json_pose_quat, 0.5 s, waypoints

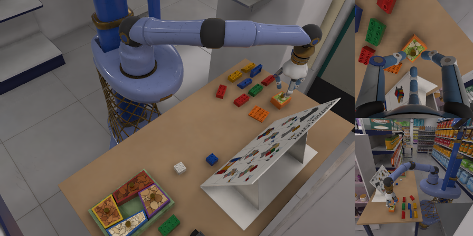R 479 449 83, 0 0 -100, 96 29 0, 38, tips 0 -27 146, 23 13 146, -23 13 146. Base. Camera 918 -328 873, -53 32 -78, 52 86 0
{"arm": {"position": [0.479, 0.449, 0.083], "rotation": [0.000, -0.595, -0.803, -0.002], "gripper": 0.038, "thumb": [0.000, -0.027, 0.146], "index": [0.023, 0.013, 0.146], "middle": [-0.023, 0.013, 0.146]}, "base": [0.000, 0.000, 0.000]}

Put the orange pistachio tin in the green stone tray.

{"arm": {"position": [0.477, 0.450, 0.060], "rotation": [0.004, -0.596, -0.803, 0.003], "gripper": 0.022, "thumb": [0.000, -0.018, 0.146], "index": [0.017, 0.010, 0.146], "middle": [-0.016, 0.010, 0.146]}}
